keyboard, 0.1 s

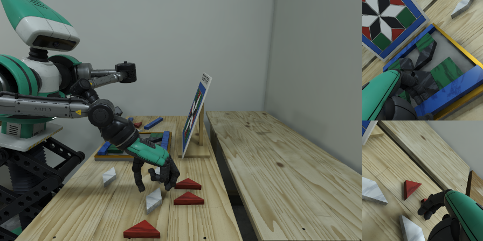R -65 310 506, 1 100 0, 98 -1 19, 47, tips 15 16 125, 24 78 125, 7 78 125, -10 40 66, -22 40 59. L -276 316 855, -2 100 4, -100 -2 0, 20, tips 15 -30 124, 23 -65 125, 6 -65 125, -10 -43 56, -22 -42 50. Base. Camera 1155, 0 27 96, 100 0 0

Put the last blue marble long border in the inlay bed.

L> f2 k1 x15
